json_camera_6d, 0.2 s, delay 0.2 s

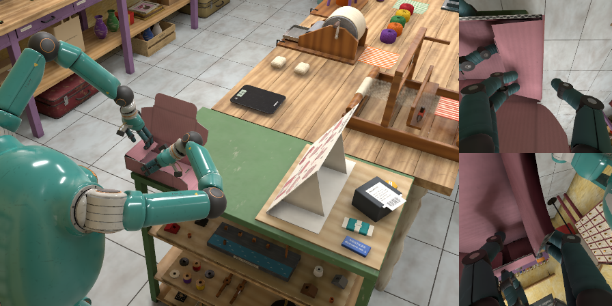R -306 66 1750, -76 45 47, -39 26 -88, 43, tips 0 -59 148, 12 0 142, -12 3 142. L -343 -42 1822, 11 66 74, -84 -34 42, 52, tips 0 35 145, 12 -35 143, -12 -34 146. Base. Camera 2057, 2 -77 -63
{"right": {"position": [-0.306, 0.066, 1.750], "rotation": [0.516, 0.856, 0.019, -0.394, 0.257, -0.883], "gripper": 0.043, "thumb": [0.000, -0.059, 0.148], "index": [0.012, 0.000, 0.142], "middle": [-0.012, 0.003, 0.142]}, "left": {"position": [-0.343, -0.042, 1.822], "rotation": [-0.529, 0.669, -0.523, -0.842, -0.335, 0.423], "gripper": 0.052, "thumb": [0.000, 0.035, 0.145], "index": [0.012, -0.035, 0.143], "middle": [-0.012, -0.034, 0.146]}, "base": [0.000, 0.000, 0.000]}

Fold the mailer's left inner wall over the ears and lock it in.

{"right": {"position": [-0.301, 0.083, 1.757], "rotation": [0.507, 0.860, -0.062, -0.404, 0.173, -0.898], "gripper": 0.041, "thumb": [0.000, -0.059, 0.147], "index": [0.012, 0.000, 0.142], "middle": [-0.012, -0.004, 0.138]}, "left": {"position": [-0.349, -0.024, 1.840], "rotation": [-0.534, 0.659, -0.530, -0.843, -0.364, 0.396], "gripper": 0.052, "thumb": [0.000, 0.035, 0.145], "index": [0.012, -0.033, 0.149], "middle": [-0.012, -0.034, 0.146]}, "base": [0.000, 0.000, 0.000]}
